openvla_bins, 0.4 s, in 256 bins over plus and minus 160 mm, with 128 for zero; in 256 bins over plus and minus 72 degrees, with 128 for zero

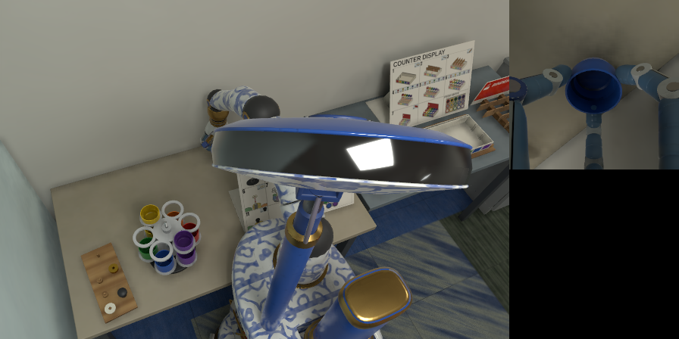R -138 -83 1574, -7 57 82, -55 -71 45, 50, tips 0 -33 147, 28 16 147, -29 16 147. Base. Camera 1298, 7 -57 -82

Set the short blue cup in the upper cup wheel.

115 157 60 129 123 121 62 128 129 128 127 128 127 129 128 127 128 128 128
